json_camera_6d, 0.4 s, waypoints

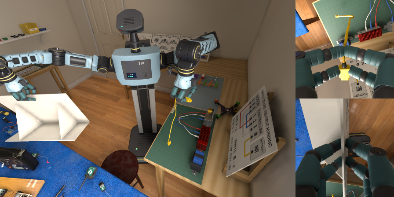R -629 -3 743, 8 66 74, 2 -75 66, 0, tips 18 -6 130, 19 6 130, -19 6 130, -19 -6 130. L 157 5 620, 8 78 62, 75 -46 48, 0, tips 19 5 109, 19 -6 109, -19 -14 108, -19 13 108. Base. Camera 800, -8 -78 -62
{"right": {"position": [-0.629, -0.003, 0.743], "rotation": [-0.997, 0.039, 0.071, 0.018, -0.748, 0.664], "gripper": 0.000, "thumb": [0.018, -0.006, 0.130], "index": [0.019, 0.006, 0.130], "middle": [-0.019, 0.006, 0.130], "ring": [-0.019, -0.006, 0.130]}, "left": {"position": [0.157, 0.005, 0.620], "rotation": [-0.662, -0.426, 0.616, 0.745, -0.459, 0.484], "gripper": 0.000, "thumb": [0.019, 0.005, 0.109], "index": [0.019, -0.006, 0.109], "middle": [-0.019, -0.014, 0.108], "ring": [-0.019, 0.013, 0.108]}, "base": [0.000, 0.000, 0.000]}

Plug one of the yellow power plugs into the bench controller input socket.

{"right": {"position": [-0.629, -0.003, 0.742], "rotation": [-0.997, 0.038, 0.071, 0.018, -0.747, 0.664], "gripper": 0.000, "thumb": [0.018, 0.023, 0.110], "index": [0.019, -0.034, 0.094], "middle": [-0.019, -0.035, 0.094], "ring": [-0.019, 0.036, 0.088]}, "left": {"position": [0.158, 0.005, 0.620], "rotation": [-0.663, -0.428, 0.615, 0.745, -0.458, 0.484], "gripper": 0.000, "thumb": [0.019, -0.009, 0.096], "index": [0.019, 0.014, 0.089], "middle": [-0.019, 0.006, 0.091], "ring": [-0.019, -0.006, 0.091]}, "base": [0.000, 0.000, 0.000]}
